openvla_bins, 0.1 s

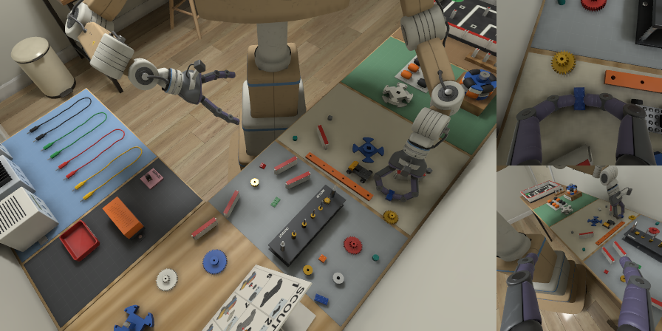R -42 -184 850, 86 12 49, 9 92 -38, 126, tips 0 -74 146, 0 74 147. L 408 91 916, -21 83 51, -85 -42 33, 11, tips 0 14 129, 0 -13 130. Base. Camera 865, -8 -52 -85

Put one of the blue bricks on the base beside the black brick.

128 128 128 128 128 128 255 128 128 128 128 128 128 126 116 121 128 128 130 0 128 129 129 128 125 129 128 128 128
